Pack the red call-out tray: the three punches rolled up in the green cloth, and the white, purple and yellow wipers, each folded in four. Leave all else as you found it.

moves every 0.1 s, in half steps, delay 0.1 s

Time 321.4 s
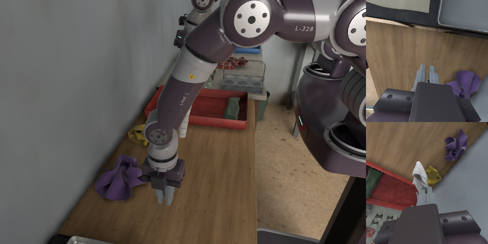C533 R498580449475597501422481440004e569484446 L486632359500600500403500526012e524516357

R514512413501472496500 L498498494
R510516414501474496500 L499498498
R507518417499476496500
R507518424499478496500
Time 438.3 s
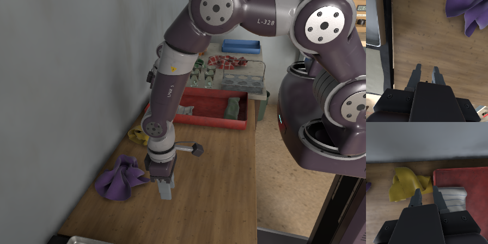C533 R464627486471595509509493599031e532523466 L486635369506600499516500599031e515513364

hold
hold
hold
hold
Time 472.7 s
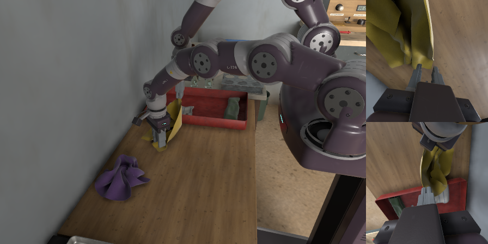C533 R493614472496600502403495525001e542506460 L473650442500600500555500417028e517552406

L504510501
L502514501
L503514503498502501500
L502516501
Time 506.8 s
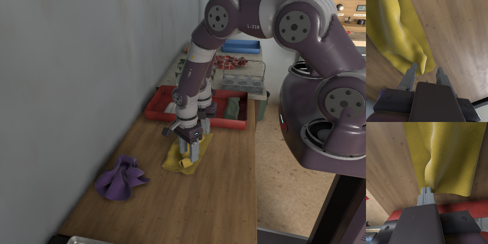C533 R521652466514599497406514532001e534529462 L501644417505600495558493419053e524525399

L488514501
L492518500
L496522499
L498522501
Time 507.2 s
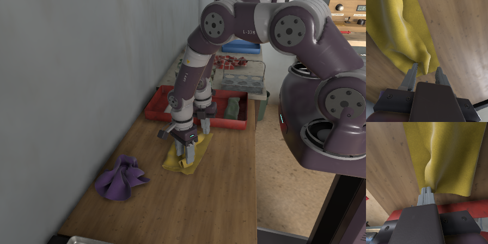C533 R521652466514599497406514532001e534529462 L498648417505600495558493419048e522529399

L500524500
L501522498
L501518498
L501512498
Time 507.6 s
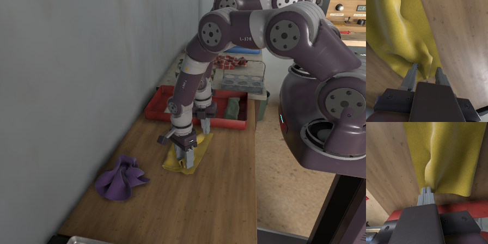C533 R521652466514599497406514532001e534529462 L498653418505600495558493419048e521534400

L502508499
hold
hold
hold
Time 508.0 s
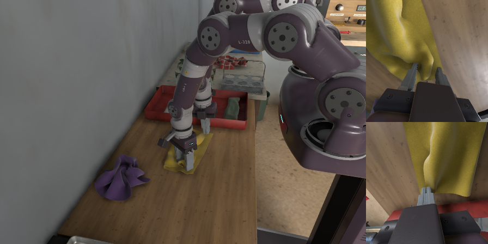C533 R521652466514599497406514532001e534529462 L498655418505600495558493419048e520536401

hold
L501498498502500499491
hold
hold
hold
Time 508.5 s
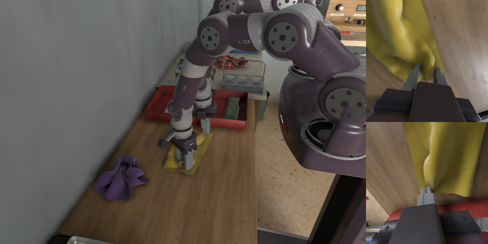C533 R521652466514599497406514532001e534529462 L498655417505600496558493419039e520535400

L500498500500500500492
hold
hold
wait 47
L502498499500500500492
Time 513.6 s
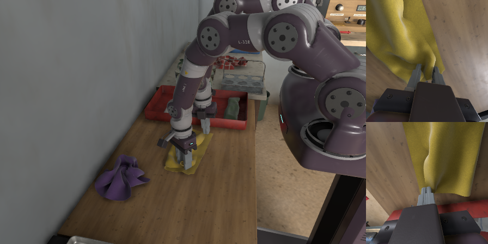C533 R521652466514599497406514532001e534529462 L498655418506600496558493419031e520535400

hold
hold
hold
L501500498501500502493
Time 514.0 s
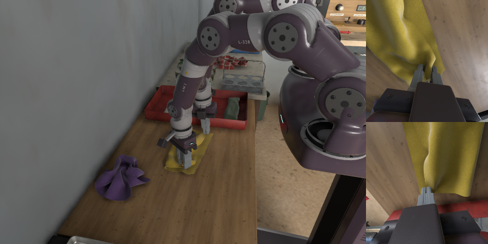C533 R521652466514599497406514532001e534529462 L498655418506600496558493419023e520535400

hold
L501498498500500500500
hold
L502498499500500500497
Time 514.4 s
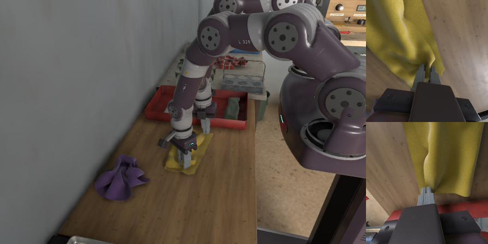C533 R521652466514599497406514532001e534529462 L498655418505600496558493419016e520535400

L502498499500500500497
L502498499500500500497
hold
L501498498500500500497
hold
L501500498500500500497
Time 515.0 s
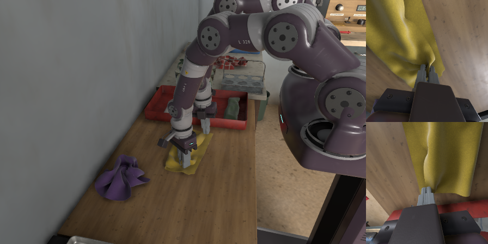C533 R521652466514599497406514532001e534529462 L498655418505600495558493419011e520535400

L502500499500500500497
L502498499500500500497
hold
L501498498500500500495
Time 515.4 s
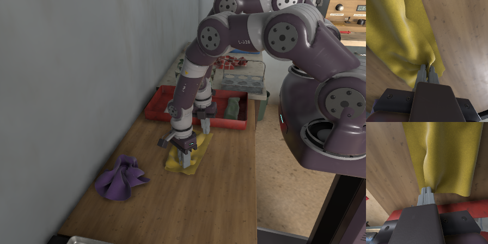C533 R521652466514599497406514532001e534529462 L498655418505600495558493419010e520535400

hold
hold
hold
hold
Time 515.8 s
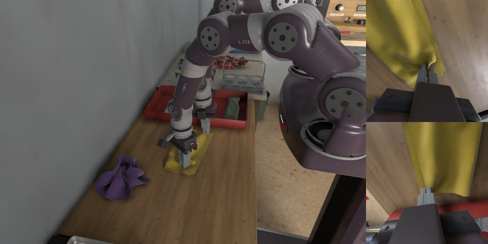C533 R521652466514599497406514532001e534529462 L498655417506600495558493419008e520535400

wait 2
L500496500
L498492501
L496486501
L496482501
L495478503
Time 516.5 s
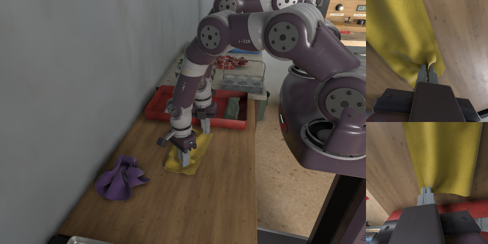C533 R521652466514599497406514532001e534529462 L497654418505600495558493419008e520535400

L495474503498500501500
L495474503496500499500
L495476503493500496500
L495480503490500492500
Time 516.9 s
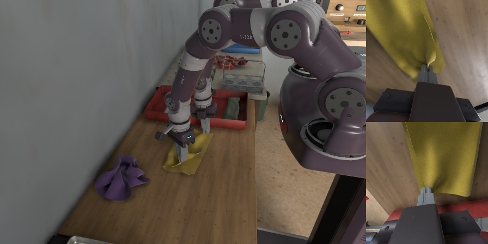C533 R521652465514599497406514532001e534529462 L496649419505600495558492419006e521531400

L495482503485502491500
L498484501483502490500
L498484501482500488500
L498486501482500488500
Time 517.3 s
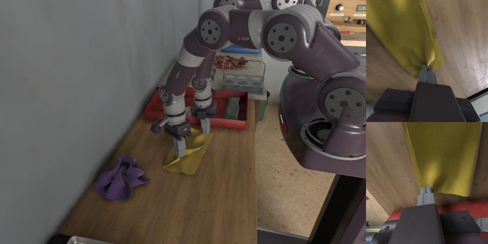C533 R521652466514599497406514532001e534529462 L494645420512598484557480420003e520533402

L498488501485500490500
L498490501490500494500
L500494500495500495500
hold
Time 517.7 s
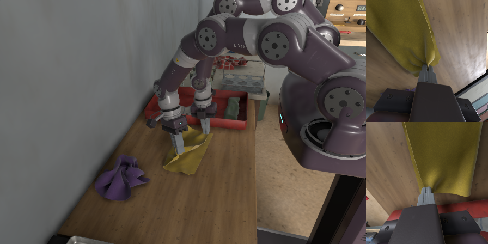C533 R521652466514599497406514532001e534529462 L493642420518595474555468423003e519537404

L501498498498500501500
hold
L501498498500500500500
hold
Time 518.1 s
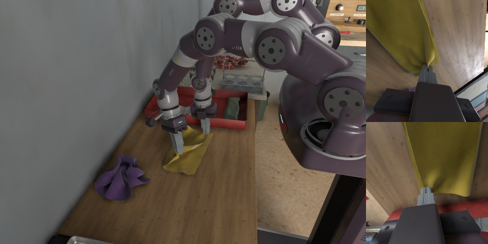C533 R521652466514599497406514532001e534529462 L493642420519594472555466424003e519537406

hold
L503500497
L505502495
L506504492502502501500
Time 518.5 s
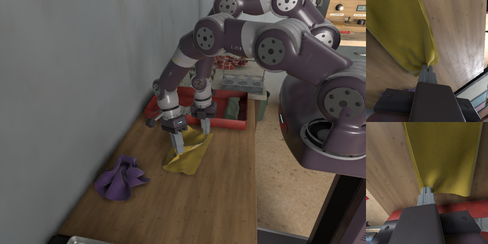C533 R521652466514599497406514532001e534529462 L494642420520594472555466423003e518537405

L506504490504502501500
L507506488504502501500
L509510485505504503500
L510510485
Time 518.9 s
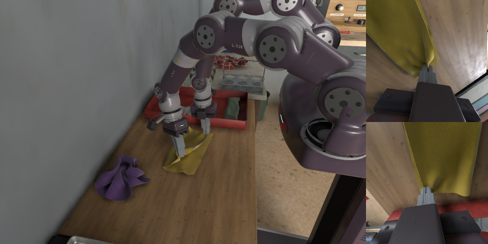C533 R521652466514599497406514532001e534529462 L495644418518595474554468422003e518536405

L507506488502502501500
L506504490
L504502493502502501500
hold
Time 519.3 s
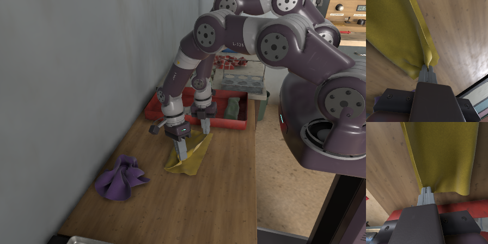C533 R521652466514599497406514532001e534529462 L496646416517595476553470420003e518535404

hold
Le491500504
hold
hold
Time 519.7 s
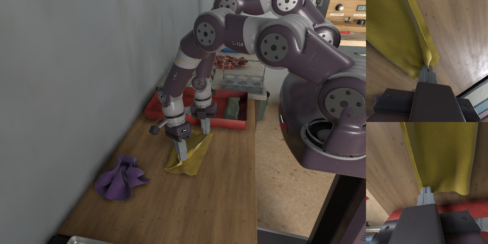C533 R521652466514599497406514532001e534529462 L496646416517596476552471420003e518534404

L501500498500500500540
L501498498500500500540
L502498499500500500536
L502498499
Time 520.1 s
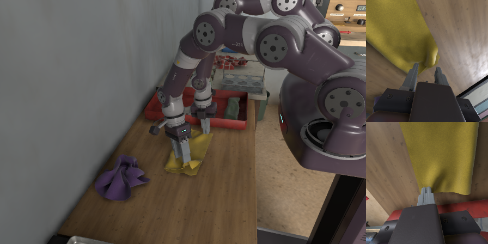C533 R521652466514599497406514532001e534529462 L496646415517596476552471420044e518534404

hold
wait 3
R503498497500500500514 L501496498
R507498496500500500520 L501494498
R512498497 L501490496
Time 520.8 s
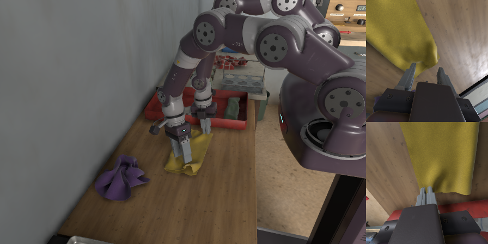C533 R521652465514599497406514532019e534529462 L496646415517596476552471420056e518534404

R515496496501502502514 L500486494500498500500
R515492496501504502500 L496480491502496501500
R512488497500506500504 L491474488505494503497
R508482498502508499500 L485470483510490506500
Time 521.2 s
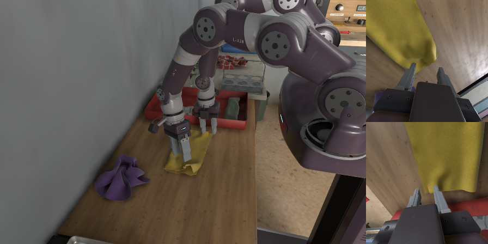C533 R524651465513599497407513534039e535528462 L495643414516596478554472421054e518531403

R504476499502512501500 L480466480512488507500
R500472500502514501500 L475464478513486509500
R498472501502516499500 L475464476513484509497
R496476501502520499500 L475468476510484508500
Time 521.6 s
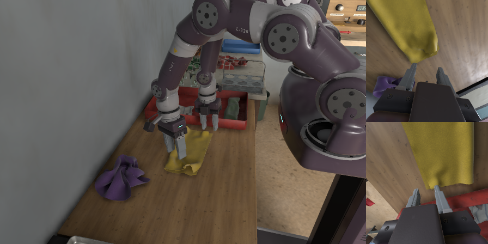C533 R524646465512599497410512542039e537523462 L491636410512598488563483424050e517523396

R494482502502524501500 L475472476508484508500
R495488503502528501500 L477480477506484507500
R495492503502532501500 L481484476503484503500
R494494502502534501500 L481488476501486502500
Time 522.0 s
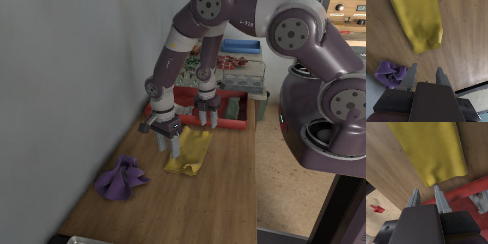C533 R523643466511599497420511559039e538520462 L485631405508600495572491432050e516516389

R494496502502536501500 L481490476501486502497
R494498502504536501500 L481490476501486504500
R494498502504534501500 L483490475501486504500
R494498502502534501500 L483492474501486502500
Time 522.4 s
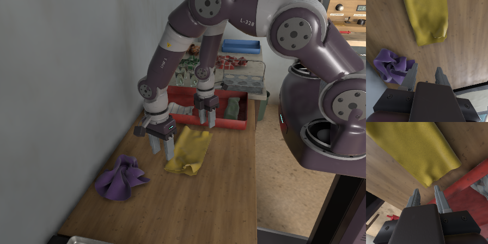C533 R521643466509600497438508578039e538520463 L481629400507600497579493440047e515515385

R494498502502536501500 L481492476501486502500
R492498502502536501500 L481490476501486504500
R492498502502534501500 L483490475499486504500
R494496502502534501500 L483490474499486502500
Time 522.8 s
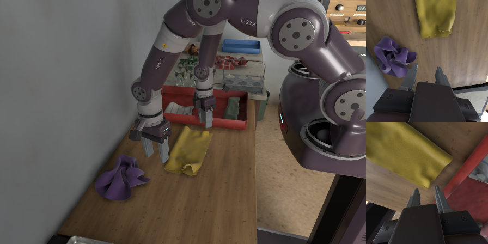C533 R519643467507600496461506592039e538520463 L477627395505600498586495449047e513514381

R496496501502536501500 L481490476501486502500
R494498502502536501500 L481490476501486504500
R495498503504534501500 L483490475501486504497
R495498503504534501500 L483490475501486502500
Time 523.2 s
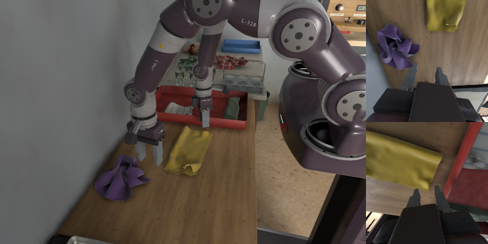C533 R518643467506600497487504599039e538520463 L472625390503600499591497458047e512513377

R494498502502536501500 L483492475501486502500
R494496502502536501500 L481492476501486502500
R495496503502534501500 L481490476501486504500
R495498503502530501500 L484490477499488504500
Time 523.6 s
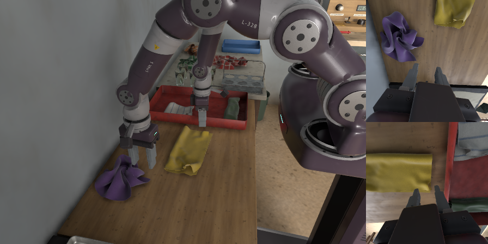C533 R516642468504600498513501599039e538519463 L468624385502600500595498468044e511513374

R496498501502526501500 L487492481499488502500
R498498501502520501500 L491494488501492502500
R500498500501512502500 L496496493501496502500
R502498499500506500500 L499496496
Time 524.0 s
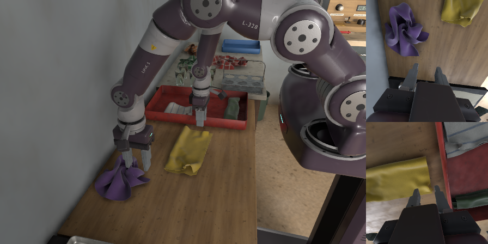C533 R515642468503600499531500595039e537519463 L465623382500600500597500475044e511513371

hold
hold
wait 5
R500504500
R500508500499500502500
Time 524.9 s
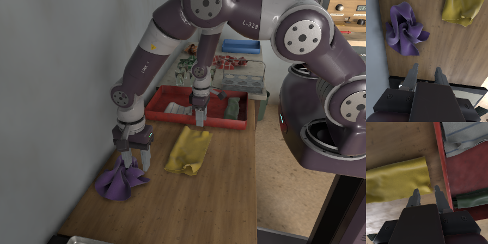C533 R515642468504600499532500595039e537519463 L465622381500600500597500475044e511513371

R498516501
R498524501499498504500
R498530499497498505500
R495532497497498505500
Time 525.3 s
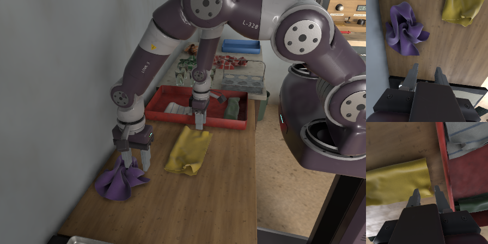C533 R515647468501600498532502595039e536523464 L465622381500600500597500475044e511513371

R496532499497498505500
R498528499
R498518501499500502500
R500510500499500502500
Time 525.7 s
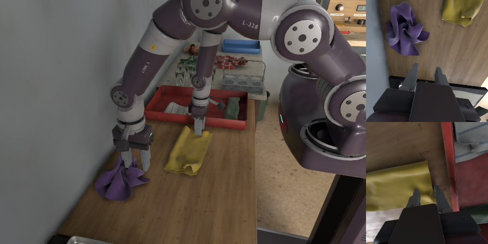C533 R514653468499600496531504595039e535529465 L465622381500600500597500475044e511513371

R502504499
hold
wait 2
R502502499
R502504499
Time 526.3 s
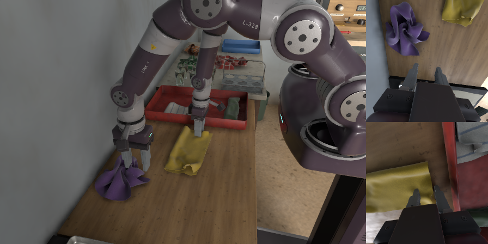C533 R513655468498600495530505595039e535531465 L465622381500600500597500475044e511513371

R502504499
R499504498
R501504498
R502504499
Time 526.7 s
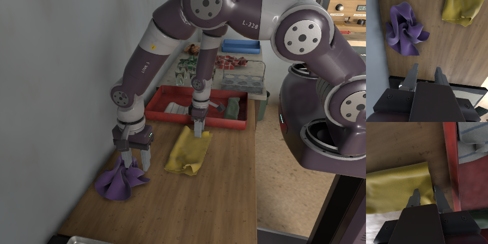C533 R513656468498600495531505595039e535532465 L465622381500600500597500475044e511513371

hold
hold
R501506498498500501497 L502498501
R501504496
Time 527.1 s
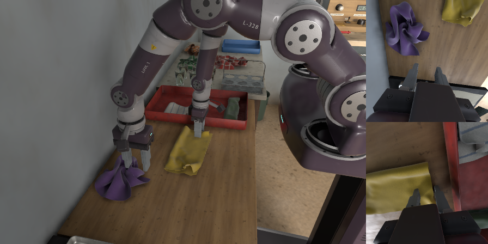C533 R513656468498600496531504595039e534532465 L465622381500600500597500475044e511513371

R500504494498500501495
R500504492
R498504492498500501495
R497504490
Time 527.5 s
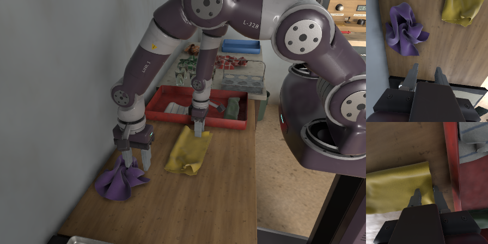C533 R513656468499600496531505595034e534532465 L465622382500600500597500475044e511513371

R497502490499500502495
hold
R500504494500500500496
R500504492
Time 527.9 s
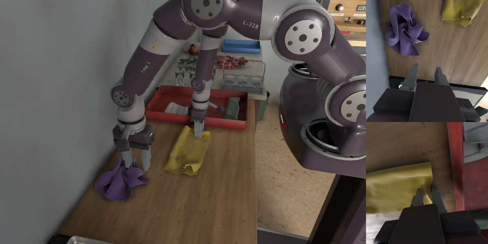C533 R513656467498600495530505595025e534532464 L465622381500600500597500475044e511513371

R500504494500500500495
R500504494
R501504496500500500496
R501504496
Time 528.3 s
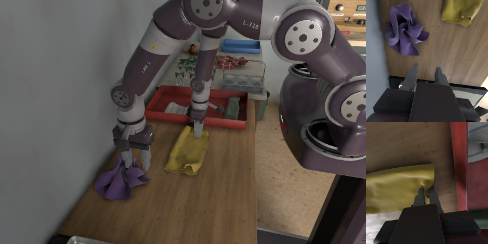C533 R512656465498600495530505595015e534532463 L465622381500600500597500475044e511513371

R503504495500500500497
R502504493
R502504493500500500497
hold
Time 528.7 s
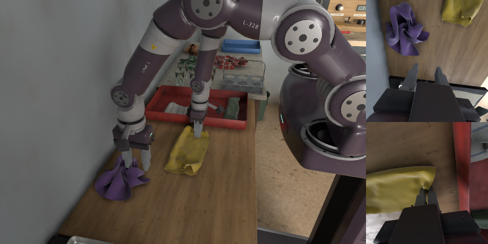C533 R512656464498600495530505595009e534532463 L465622381500600500597500475044e511513371

R503504495
hold
hold
hold
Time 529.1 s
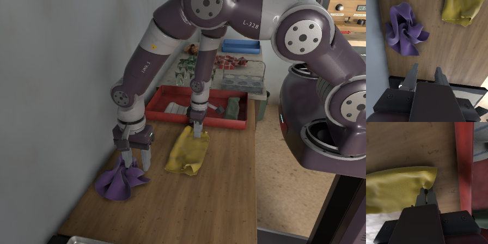C533 R512656464498600495530505595008e534532462 L465622381500600500597500475044e511513371

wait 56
R502496499
R504494499
R506486498501500498500
R506474500503500497500
R505464503503500497500
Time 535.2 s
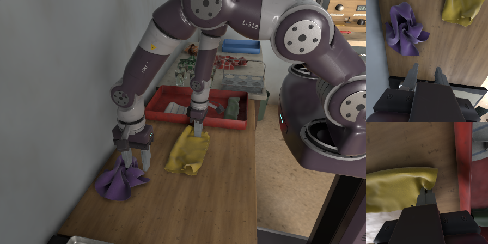C533 R512654464499600496530505595004e534530462 L465622381500600500597500475044e511513371

R505460503503500495495
R506456507503498495500
R509456510503498495500
R511454518
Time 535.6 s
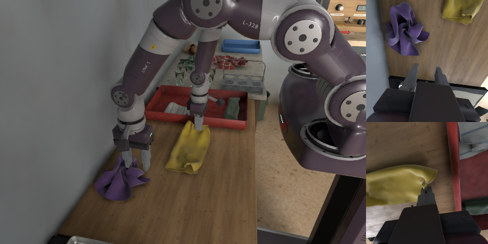C533 R513646465502600498530501595003e535523461 L465622381500600500597500475044e511513371

R513452526501498498500
R516452531499496498500
R520450536500496500500
R520450538500496500500
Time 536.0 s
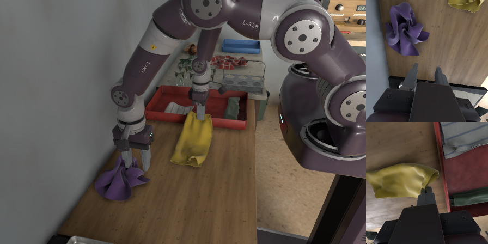C533 R515636470503600499528500596003e540514463 L465622381500600500597500475044e511513371

R520452538
R519456540500496500500
R520460544
R520468553502498499500
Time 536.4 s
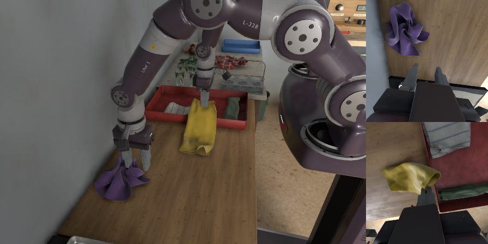C533 R519626478502600498526501597003e547506468 L465622381500600500597500475044e511513371

R522476558502498499500
R522480560502496501500
R523480562
R523482562502498501500
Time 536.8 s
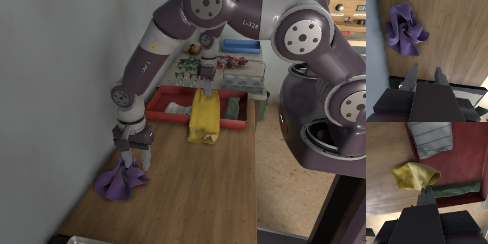C533 R523620490502600499524501597003e553502474 L465622382500600500597500475044e511513371

R521484563502498501500
R521486563502498501500
R518490561502498501500
R518498559
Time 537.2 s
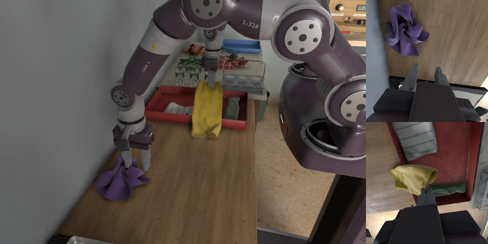C533 R528617504500600499522501597003e558501481 L465622382500600500597500475044e511513371

R517502557
R517504557
R517506556
R517508556
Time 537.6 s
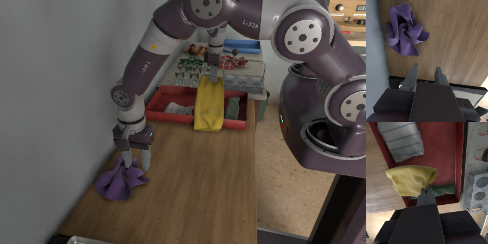C533 R531617515500600499522501598003e560504488 L465622382500600500597500475044e511513371

R517506556
R515506556
R515506556
R517508556
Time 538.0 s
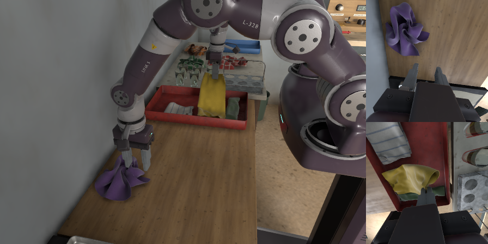C533 R534619529500600499522501598003e562508495 L465622382500600500597500475044e511513371

R516506554
R515504548
R513504540
R508502529
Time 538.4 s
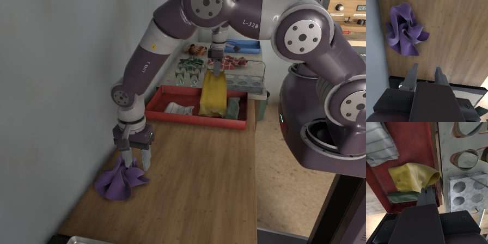C533 R538621541500600499522501598003e565513501 L465622382500600500597500475044e511513371

R507500517
R504498507
hold
R501498498
